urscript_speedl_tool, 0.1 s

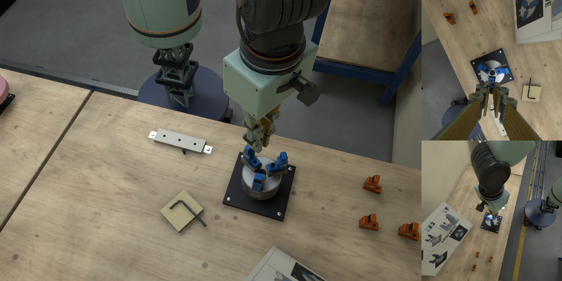R 63 581 362, -1 100 2, -76 0 -65, 8. Camera 778, -5 85 53, 100 6 0

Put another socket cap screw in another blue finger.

speedl(in_tool([0.005, 0.001, 0.156, 0.00, 0.00, 0.00]), a=5)
rq_move(254)
